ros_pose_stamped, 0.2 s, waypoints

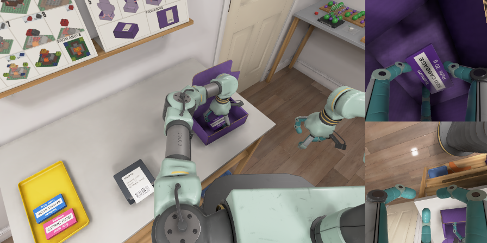R 399 -269 953, 9 1 -100, 17 98 2, 44, tips 0 -30 132, 26 15 133, -26 15 132. L 593 20 820, 0 0 -100, -85 -52 0, 64, tips 0 45 143, 32 -20 146, -32 -19 146. Base. Camera -3 224 1624, 59 -4 -80, -3 -100 2
right_pose: {position: {x: 0.3987, y: -0.2693, z: 0.9531}, orientation: {x: 0.088, y: 0.995, z: 0.007, w: 0.043}}
right_gripper: {position: 0.0440}
right_thumb: {thumb_x: 0.0000, thumb_y: -0.0299, thumb_z: 0.1324}
right_index: {index_x: 0.0261, index_y: 0.0151, index_z: 0.1330}
right_middle: {middle_x: -0.0259, middle_y: 0.0151, middle_z: 0.1324}
left_pose: {position: {x: 0.5930, y: 0.0198, z: 0.8200}, orientation: {x: 0.873, y: -0.488, z: 0.000, w: 0.003}}
left_gripper: {position: 0.0643}
left_thumb: {thumb_x: 0.0000, thumb_y: 0.0450, thumb_z: 0.1430}
left_index: {index_x: 0.0324, index_y: -0.0197, index_z: 0.1457}
left_middle: {middle_x: -0.0322, middle_y: -0.0194, middle_z: 0.1459}
base: {forward: 0.0000, left: 0.0000, turn_left: 0.000}

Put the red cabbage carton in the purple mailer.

right_pose: {position: {x: 0.3987, y: -0.2692, z: 0.9530}, orientation: {x: 0.088, y: 0.995, z: 0.006, w: 0.043}}
right_gripper: {position: 0.0442}
right_thumb: {thumb_x: 0.0000, thumb_y: -0.0298, thumb_z: 0.1324}
right_index: {index_x: 0.0269, index_y: 0.0151, index_z: 0.1324}
right_middle: {middle_x: -0.0266, middle_y: 0.0147, middle_z: 0.1324}
left_pose: {position: {x: 0.5935, y: 0.0199, z: 0.8204}, orientation: {x: 0.873, y: -0.488, z: 0.000, w: 0.003}}
left_gripper: {position: 0.0495}
left_thumb: {thumb_x: 0.0000, thumb_y: 0.0312, thumb_z: 0.1404}
left_index: {index_x: 0.0298, index_y: -0.0110, index_z: 0.1442}
left_middle: {middle_x: -0.0296, middle_y: -0.0106, middle_z: 0.1443}
